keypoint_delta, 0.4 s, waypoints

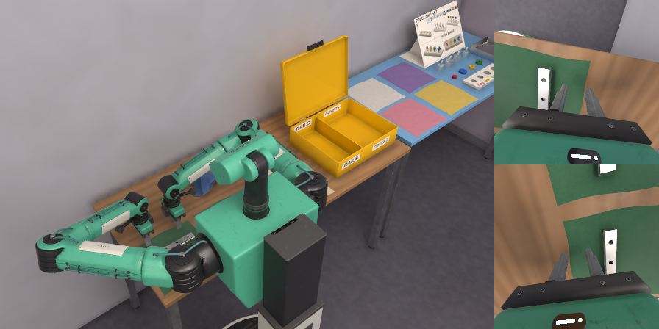R -311 1474 1272, 0 100 0, 61 0 -79, 36. L -422 1470 1186, 0 100 1, -61 0 79, 36. Base. Camera 1519, -1 67 74, 100 1 0

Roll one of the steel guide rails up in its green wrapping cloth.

R500507499 L500508500500500500500500500 B500500500
